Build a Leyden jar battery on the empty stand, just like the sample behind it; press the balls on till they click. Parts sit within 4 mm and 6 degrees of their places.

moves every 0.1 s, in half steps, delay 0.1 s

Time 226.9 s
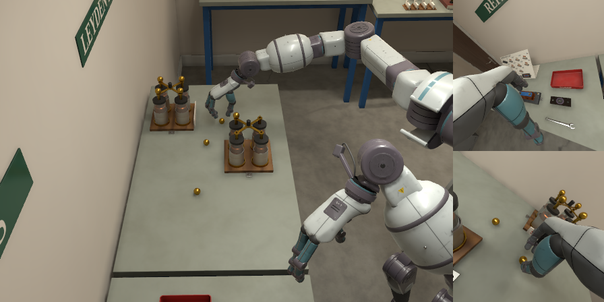C541 R491796660500600500400500493033t521532653i530584655m505585654e627716667 L547711409501600501579499561119t522514652i530370654m506370654e646724375

hold
R500502500
R500504500
R500520500
R500534500
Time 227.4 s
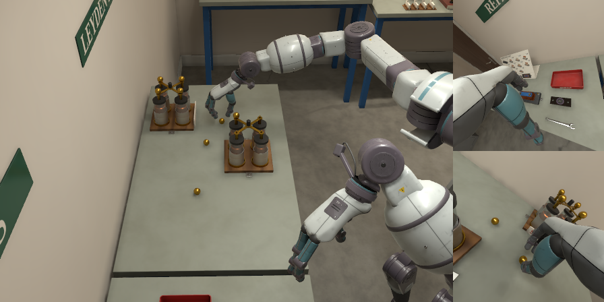C541 R491797660499600500400499494033t521532653i530584655m505585654e628716667 L547710409501600501579499561119t522514652i530370654m506370654e646724375

R500540500
R500536500
R501522499
R501510499
hold
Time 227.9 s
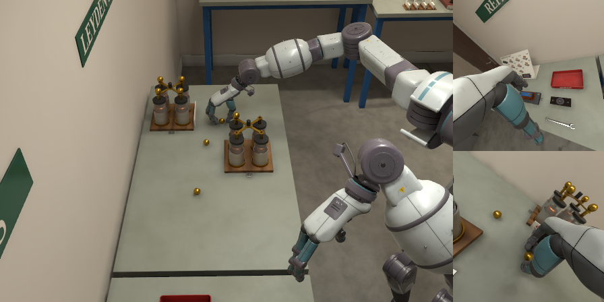C541 R491805660499600500400499494033t521532653i530584655m505585654e626717667 L547710409501600501579499561119t522514652i530370654m506370654e646724375

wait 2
Rt500503500i500497500m500499501
Rt500506500i500494500m500495501
Rt500506500i500494500m500492500
Rt500505500i500493500
Rt500505500m500494500
